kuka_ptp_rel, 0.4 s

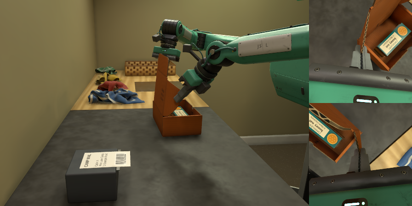R joints 95 35 -82 92 89 -86 5, 670 -132 177, 23 17 -96, 78 -62 8, 2. L joints 113 47 -114 106 94 -38 6, 666 147 153, 46 -48 -75, -78 -62 -8, 2. Torso joints 514. Base. Camera 885 963 382, -16 -95 -28, -99 16 0

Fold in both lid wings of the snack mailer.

R: PTP_REL {A1 0.11, A2 0.30, A3 -0.82, A4 5.82, A5 -5.74, A6 0.76, A7 20.49}
R: GRIP(0.1)
L: PTP_REL {A1 1.74, A2 -2.00, A3 -2.46, A4 7.90, A5 -26.08, A6 -3.77, A7 37.88}
L: GRIP(0.0)
